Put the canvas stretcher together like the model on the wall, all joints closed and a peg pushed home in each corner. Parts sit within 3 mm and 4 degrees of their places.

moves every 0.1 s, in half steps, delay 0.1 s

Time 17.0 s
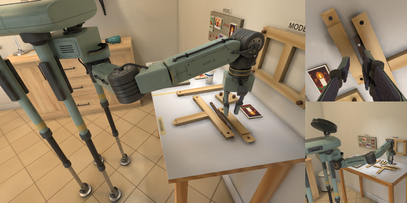C535 R556600367501600499407501537015e465555354

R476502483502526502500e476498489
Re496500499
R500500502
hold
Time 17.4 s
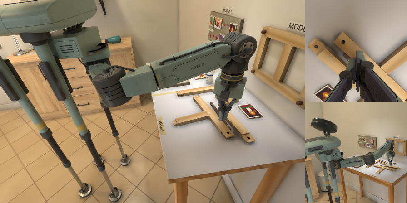C535 R551600364500600500416500554000e462555352

R500500500500500500540
R502500500500508500540
R504500499500518500540
R508502497500534500540
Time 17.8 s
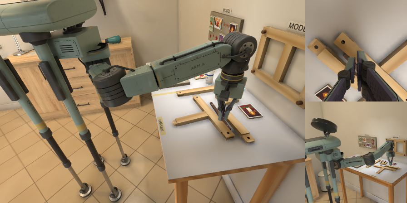C535 R551600364500600500418500557010e462555352

R514502496500550500536
R516502496500562500500e513490508
R515502494500572500500e511488509
R515502494500574500500e513492508
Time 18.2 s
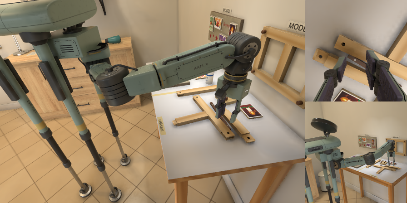C535 R553600363500600500447500585045e465554354

R517502494500574500500e513494508
R517502494500574500500e511494509
R517502494500574500500e515496510
R518502496500572500500e515496510
